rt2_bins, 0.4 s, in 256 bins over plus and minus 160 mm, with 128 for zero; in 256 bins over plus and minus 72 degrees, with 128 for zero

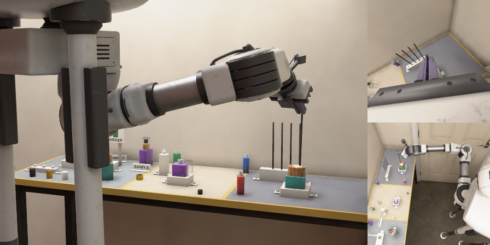R 868 -146 254, 80 6 -60, 7 -100 0, 3. Base. Camera -406 -859 422, 73 67 -14, 68 -74 0

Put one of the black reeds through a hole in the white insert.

0 128 128 118 128 128 128 255 128 128 128
